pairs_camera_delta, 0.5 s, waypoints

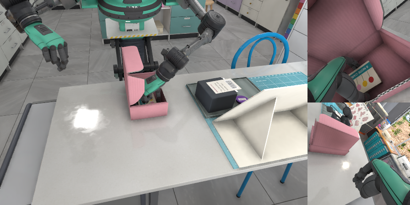R -303 -118 638, -3 80 60, 89 29 -35, 0, tips 15 44 119, 24 47 124, 7 47 124, -10 43 56, -22 42 51. L -28 -3 794, -3 75 66, 98 -12 17, 77, tips 16 0 124, 24 -93 125, 7 -91 125, -10 -43 57, -22 -41 51. Base. Camera 1284, 2 -76 -65

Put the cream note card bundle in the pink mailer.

R: position x=+0 y=+0 z=+0 thumb thumb_x=+0 thumb_y=+6 thumb_z=-4 index index_x=-1 index_y=-4 index_z=-2 middle middle_x=-3 middle_y=-5 middle_z=-3 ring ring_x=+0 ring_y=-1 ring_z=+3 little little_x=+1 little_y=-1 little_z=+3 | L: position x=+0 y=+1 z=+1 rotation rx=+0.0 ry=+0.5 rz=+0.1 grip=+6 thumb thumb_x=-1 thumb_y=+1 thumb_z=+0 index index_x=+0 index_y=-1 index_z=+0 middle middle_x=-1 middle_y=-9 middle_z=+1 ring ring_x=+0 ring_y=+2 ring_z=+8 little little_x=+1 little_y=+2 little_z=+6 | base forward=+0 left=+0 turn_left=+0.0
